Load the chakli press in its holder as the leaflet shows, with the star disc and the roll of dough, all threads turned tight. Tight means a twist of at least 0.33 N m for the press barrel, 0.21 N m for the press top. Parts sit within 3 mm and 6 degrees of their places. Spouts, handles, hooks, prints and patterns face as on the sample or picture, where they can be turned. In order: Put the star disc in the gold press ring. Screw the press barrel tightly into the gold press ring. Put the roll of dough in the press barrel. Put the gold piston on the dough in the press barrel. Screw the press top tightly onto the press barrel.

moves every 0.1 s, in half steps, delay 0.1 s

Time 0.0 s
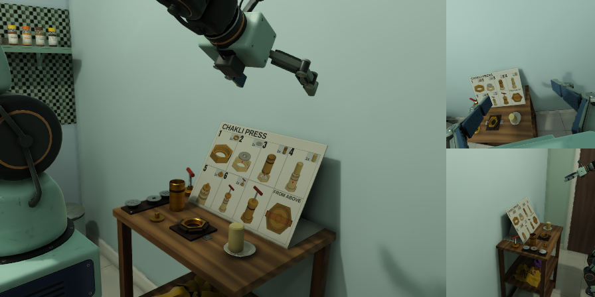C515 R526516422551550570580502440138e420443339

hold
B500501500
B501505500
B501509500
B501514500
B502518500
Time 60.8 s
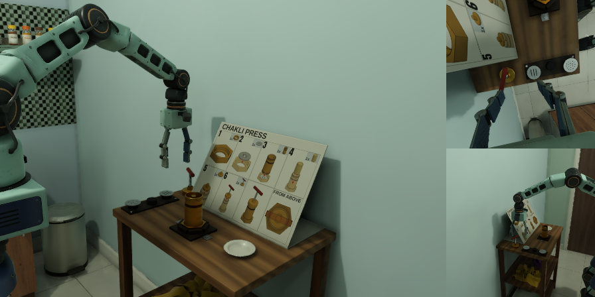C515 R463593556500600500435500424084e414489492

hold
hold
hold
R500500500500500500500
hold
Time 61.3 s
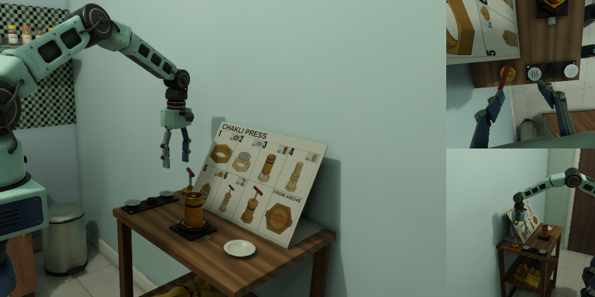C515 R463593556500600500441500419084e415489491

hold
R516504504500500500496
R536510510e522532510
R554524516e538554512
R560540518e548570510
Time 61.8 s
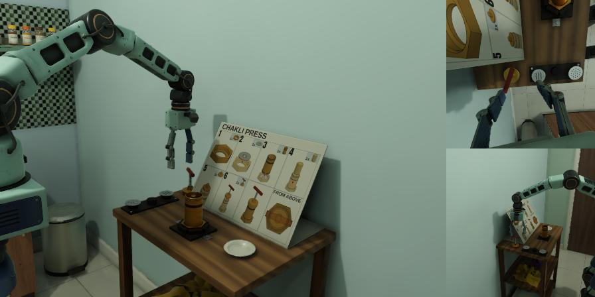C515 R468595558501600500441500419080e417492492

R540558512502500502500e536566510
R514570504
R500568502
R498560500
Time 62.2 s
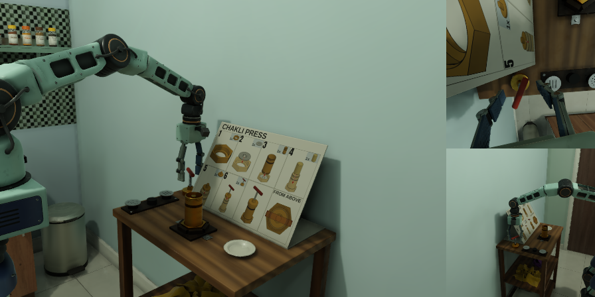C515 R475608560499600500442499419080e425506495

R500550500
R500542500
R500530500
R500522498
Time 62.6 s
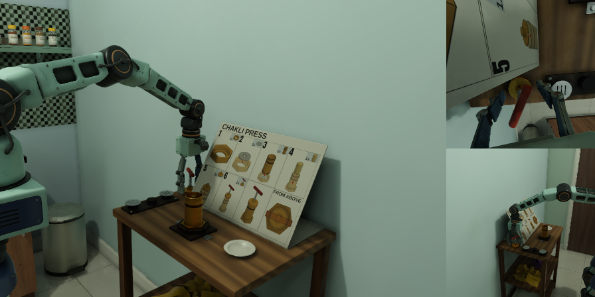C515 R475618560500600500442500419080e426513496

R500512500
hold
hold
R500498500500500500468
hold
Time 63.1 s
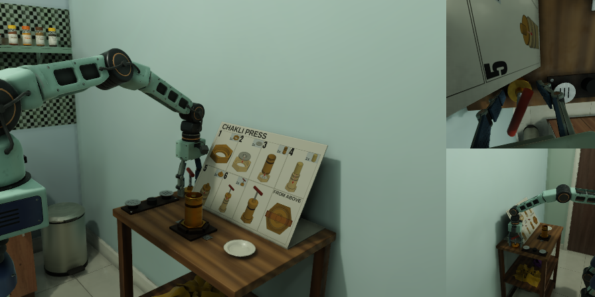C515 R475621560500600500442500419080e427515496

R500500500
hold
hold
hold
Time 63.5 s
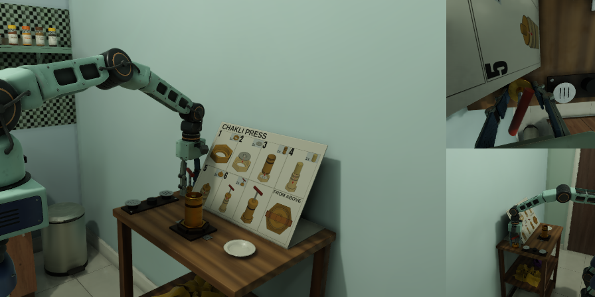C515 R475621560500600500442500419057e426515496

hold
hold
hold
hold
R494484498
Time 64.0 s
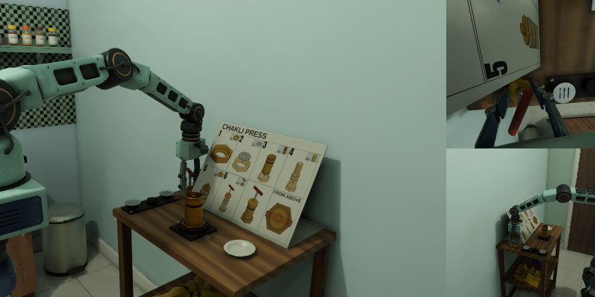C515 R475621560500600500442500419056e426515496

R486464494
R470440482500496498500
R456430464500490498500
R452422450498486500500
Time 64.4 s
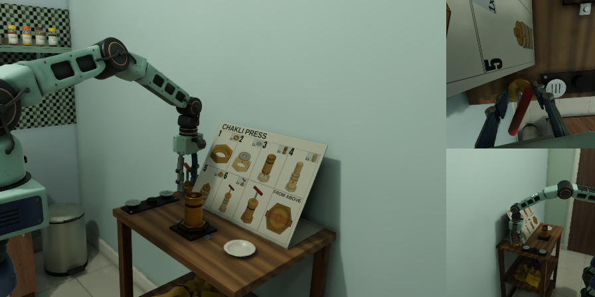C515 R471614558500600501442500418056e423505495

R460424436498486500500e458398466
R474430424498486500500
R488438416498486502500
R504446408498484502500
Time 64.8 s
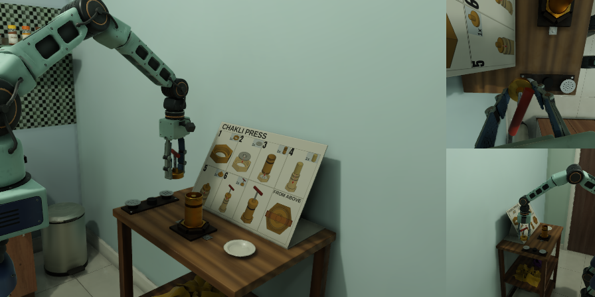C515 R463598544501600501451501413056e414481487

R517456404498484500500
R529464404498486500500
R539472402498486500500e514458452
R547482402498486500500
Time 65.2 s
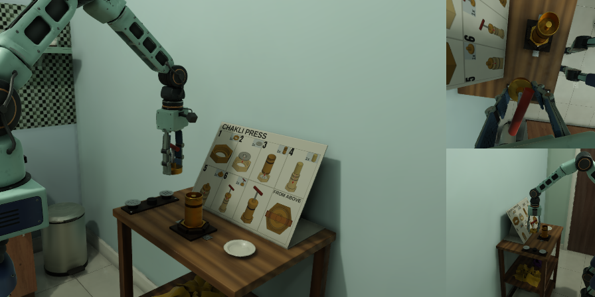C515 R465588523500600501462501408056e415466474

R549490404498486500500
R550496410498486500500
R550502418498484500500
R542510434498484498500
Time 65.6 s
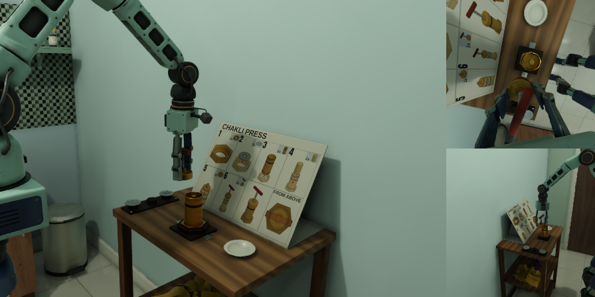C515 R475586502500600501472501404056e420459464

R536514448500486498500e522502486
R524516466500490500500
R514514482500492500500
R506508492
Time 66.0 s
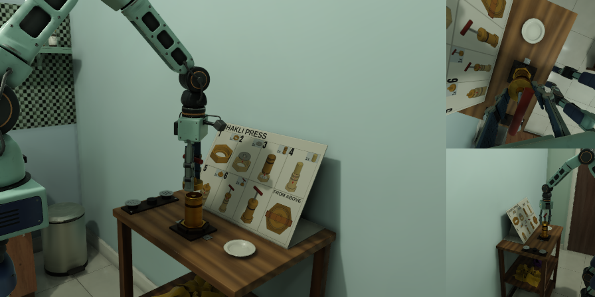C515 R483589491499600501482500402056e426460460

R500502498
hold
hold
hold
R500508500
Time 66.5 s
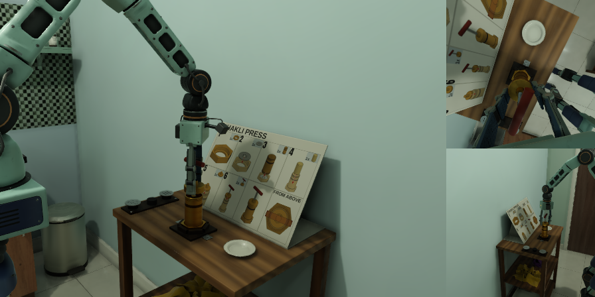C515 R484590490500600500484500401056e427460460

R500518500500498500500
R500520500
R500516500
R500512498
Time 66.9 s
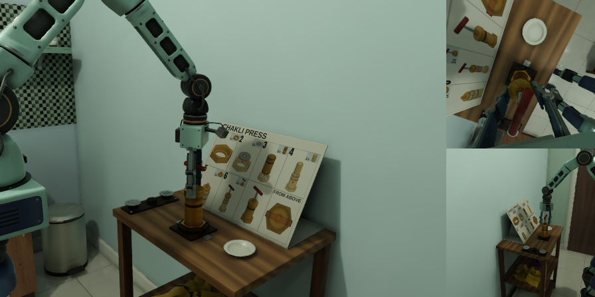C515 R484593490500600500485500401056e428462461

R500510500500504498500
R502506500498524500500
R502502498500548500500
R502502498500576500500
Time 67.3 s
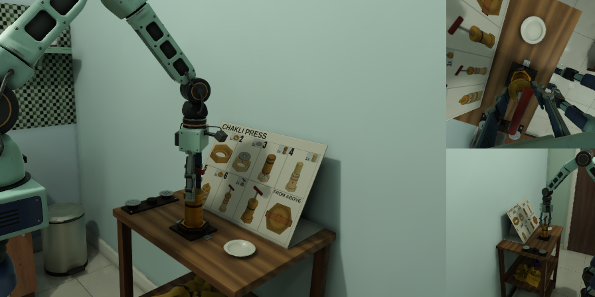C515 R483595490500600500478500403056e429463463

R500502498500598500500e476512532
R500502498500608500500
R500502498500608500500
R500502498500606502500e476516532
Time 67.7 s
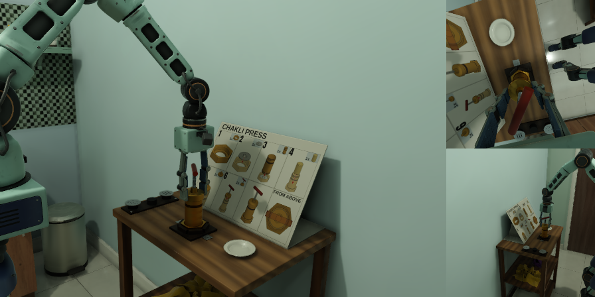C515 R483595490500600500421501439056e424464468

R498502498500608502500
R498502498500608502500
R498502498500610502500e476522534
R496502498500608502500
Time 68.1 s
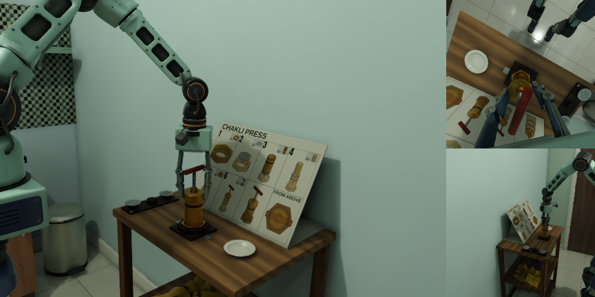C515 R484595490500600500401500516056e419468474

R496504500500608502500
R496504500500608502500e476528532
R496504500500608502500
R496504500500608502500
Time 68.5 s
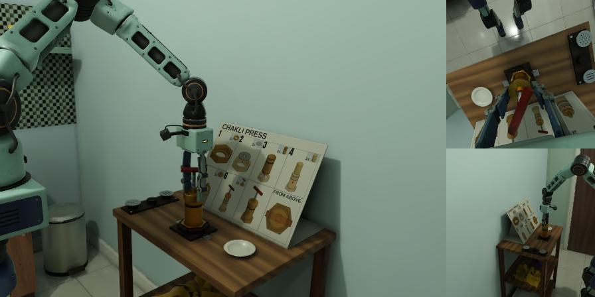C515 R484595490500600500445500583056e413473481

R496504500502608502500e478530530
R496504500502606502500
R496504502502606500500
R496504502502610500500e480532524
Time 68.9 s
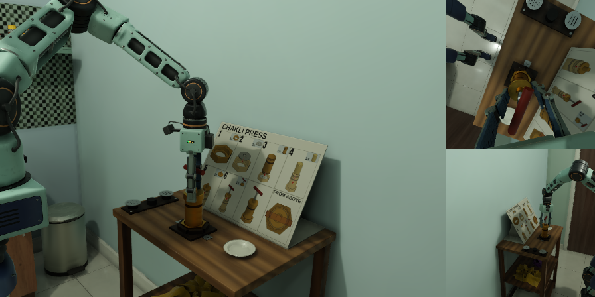C515 R483595490500600500523500597056e408479487

R496504502502608500500
R496504504502606500500
R498504504502608500500e484532520
R498504504502608500500
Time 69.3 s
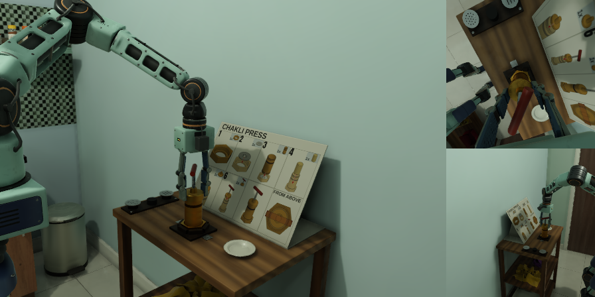C515 R483595490500600499588500548056e405486492

R498504504502608500500e484532518
R498504502502608498500
R498504502502608498500
R500504502500608498500e488530514
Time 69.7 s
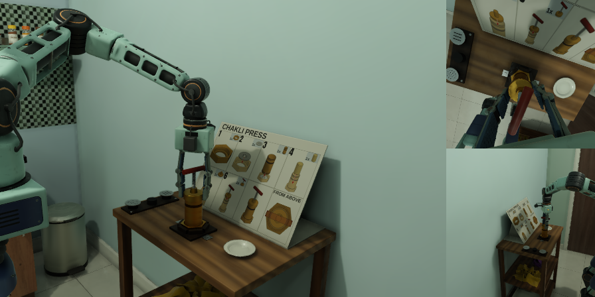C515 R483595490499600500595500468056e402493496

R500504502500608500500
R500504502500610498500e488532514
R500504502500602498500
R500504500500580500500
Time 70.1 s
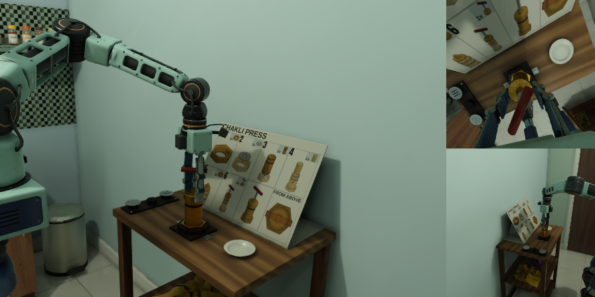C515 R483595490500600500541501409056e400498498

R500504500500552500500e494518506
R500504500500526500500
hold
hold
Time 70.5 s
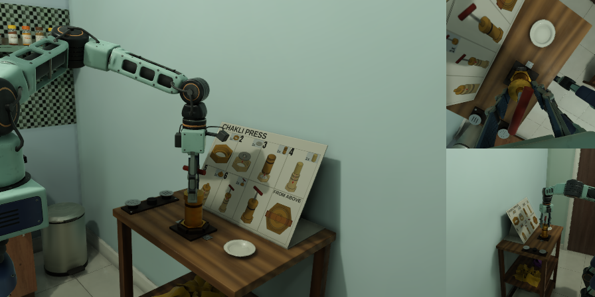C515 R483595490500600500499500400056e399501500

R500504500500500500524
hold
hold
hold
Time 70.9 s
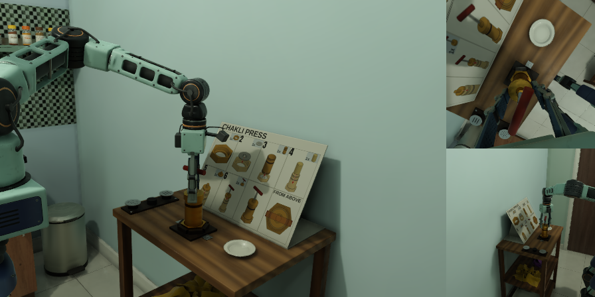C515 R483596491500600500498500400063e399502500

hold
hold
hold
hold
R500500500498476500500
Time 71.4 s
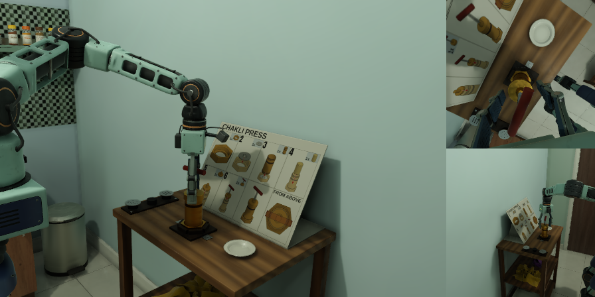C515 R483596490500600500499500400080e399502500

R500500500498450500500
R500500500500422500500e504482494
R500500500500404500500
R500500500500398500500e508476490
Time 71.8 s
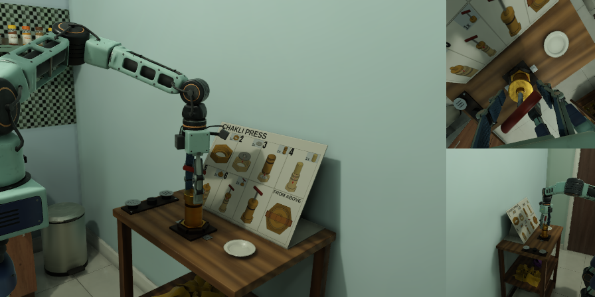C515 R483596490500600500543500409080e400499499

R500500500500394500500
R500500500500394500500e508474488
R502500500500394498500
R502500500500394498500e510472486
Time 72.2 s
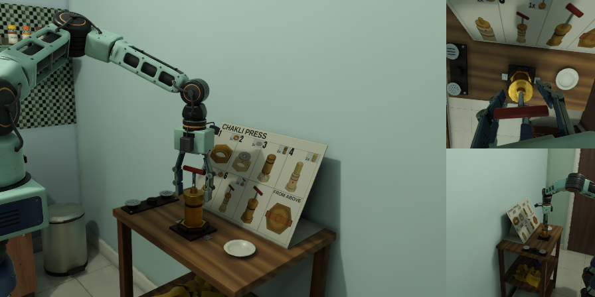C515 R483596490500600500595500468080e402494496

R500500500500394500500
R500500498500394500500e514472484
R500498498500396500500
R498500500500394500500
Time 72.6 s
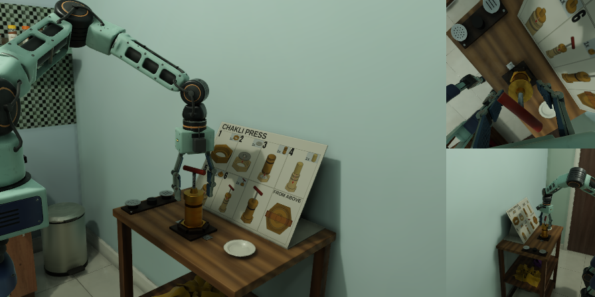C515 R483596490500600500588500547080e404487493

R500500500500394500500e514474482
R500500500500394500500
R500500500500394498500
R502498500500394498500
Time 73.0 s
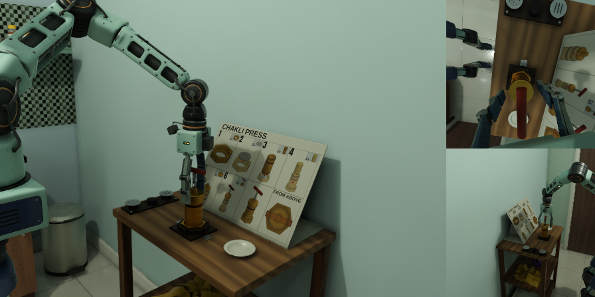C515 R483596490500600500527500596080e408481488

R500498500498394500500e518476478
R500500502498394500500
R500502500500394500500e520478476
R500498498500394500500
